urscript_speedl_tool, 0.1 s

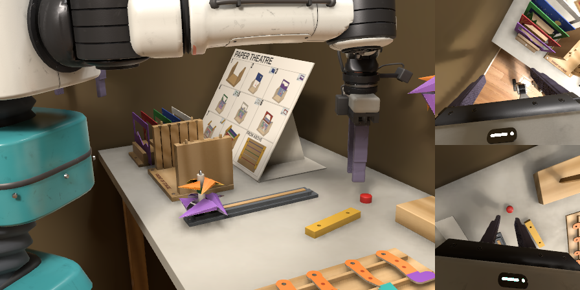R 269 352 909, -1 100 0, -8 0 -100, 41. L -364 213 1202, 0 100 0, 91 0 -42, 128. Base. Camera 416, -1 30 95, 100 4 0

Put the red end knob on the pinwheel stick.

speedl(in_tool([0.036, 0.008, 0.056, 0.00, 0.00, 0.00]), a=5) # right
rq_move(173) # right
speedl(in_tool([0.000, 0.000, 0.000, 0.00, 0.00, 0.00]), a=5) # left
rq_move(0) # left
set_base([0.000, 0.000, 0.00])
